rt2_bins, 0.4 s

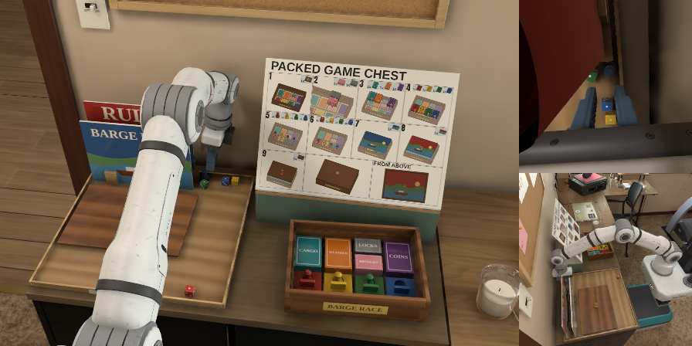R 743 14 71, -3 15 -99, 100 -2 -4, 22. Base. Camera -395 -282 1007, 76 12 -64, 15 -99 0

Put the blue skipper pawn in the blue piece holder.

0 131 140 129 157 121 132 205 128 128 128
